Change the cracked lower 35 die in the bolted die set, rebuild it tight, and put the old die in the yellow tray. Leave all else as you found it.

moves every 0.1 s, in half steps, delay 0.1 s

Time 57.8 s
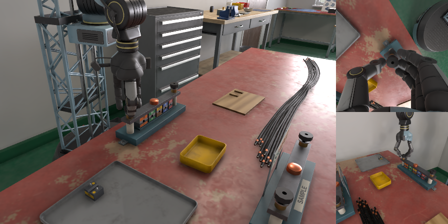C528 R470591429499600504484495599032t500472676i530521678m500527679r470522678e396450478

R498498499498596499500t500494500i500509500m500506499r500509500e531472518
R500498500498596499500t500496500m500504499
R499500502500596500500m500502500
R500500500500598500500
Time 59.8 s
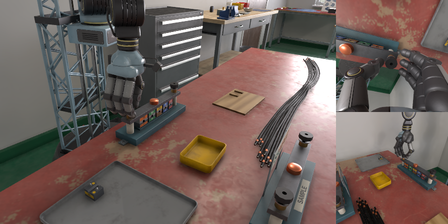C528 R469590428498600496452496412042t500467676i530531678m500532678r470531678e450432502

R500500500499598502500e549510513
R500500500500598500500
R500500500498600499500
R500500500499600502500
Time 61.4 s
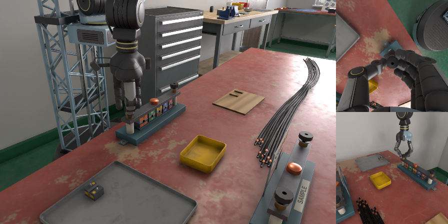C528 R470591428499600504478496597026t500476675i530516675m500525678r470517675e482444511

R498498503502442501500t500511497i500501501m500490497r500501501
R498498503500410500500t500509498i500503501m500492498r500503501
R496498502500398500500t500507498m500493498
R496498502500396500500t500506498i500503501m500494498r500503501
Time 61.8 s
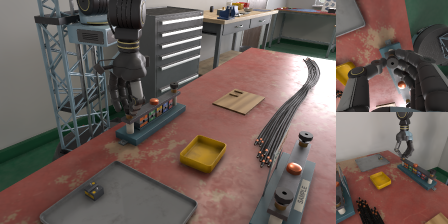C528 R470590428497600503437496577027t500475675i530517676m500525678r470517676e479442510

R497498501502396501500t500505498i500503501r500503501
R497498501502394501500t500504499m500494499
R497498501501394498500
R496498499501396498500t500506498
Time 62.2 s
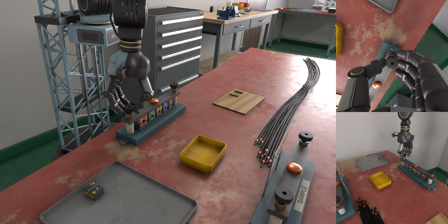C528 R470590429495600501401495511027t500474675i530520677m500525678r470520677e471438508

R498500499500396500500
R499500497500396500500e443482482
R499498497500396500500
R499498497501396498500t500507498m500494498r500499500
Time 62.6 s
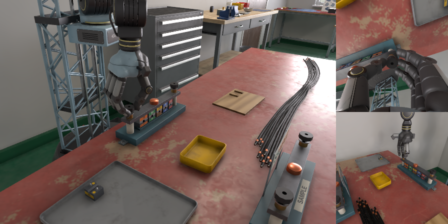C528 R469590429496600497421495439027t500474675i530520677m500524678r470520677e460434505

R501500498501396498500t500508498i500499500
R499500497500396500500m500494498
R501498498500396500500
R502498497501396498500
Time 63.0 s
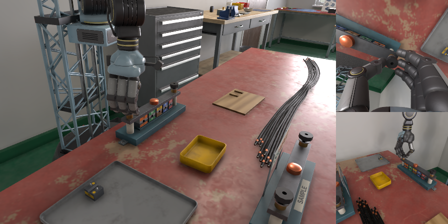C528 R469590429499600495486495401027t500474675i530519677m500524678r470520677e448432501

R501498496501394498500t500507498
R502498497500396500500t500506498i500501500r500501500
R504498498500398500500e434508476
R504498498501398498500
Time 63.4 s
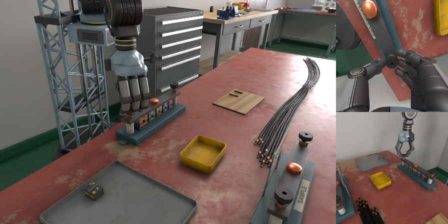C528 R469590429501600496559496419027t500474675i530519677m500524678r470520677e436432496

R502498497501400498500
R504500498501400498500t500507498
R504498498501400498500t500508498i500499500r500499500
R503498499500400500500t500509498
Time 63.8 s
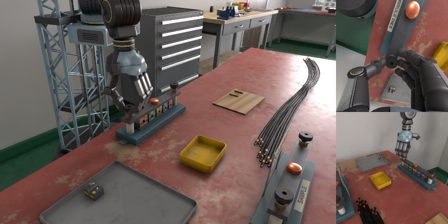C528 R469590429504600500598496481027t500473676i530520677m500524678r470520677e423434491

R503500499500400500500
R506498499501400498500t500508498
R504498498501400498500t500507498
R504498501500400500500t500506498i500501500m500495499r500501500
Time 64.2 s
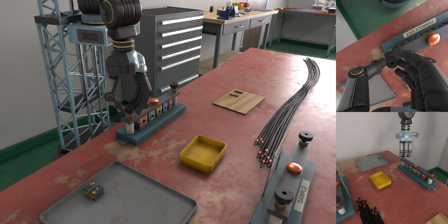C528 R469590429503600503585496552027t500474676i530519677m500524678r470520677e412439486

R504500501500400500500t500505499m500496499e453528477
R504500501501400498500t500504499i500502501r500502501
R503498499501400498500
R503498499498400499500m500495499
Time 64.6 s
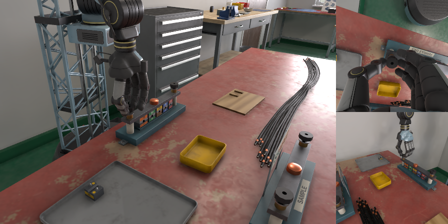C528 R469590429501600505528495596028t500474676i530520677m500525678r470521677e403444481

R503500499498402499500t500502500m500497500
R503498499500402500500t500499500i500499499m500499500r500499499e463534480
R503498499500420500500i500500499m500500499r500500499
R501500498500492500500t500499500m500501500
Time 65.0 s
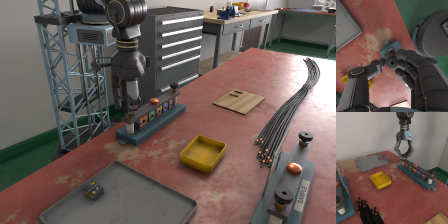C528 R469590429498600504457495590029t500473676i530521677m500526679r470521677e395451477

R500500500500562500500t500499500i500502500r500502500
R502500501500592500500t500498500i500502500m500501500r500502500
R500500500500596500500t500495499i500506500m500504499r500506500
R500498500498596499500t500493500i500509501m500507499r500508501e531472518
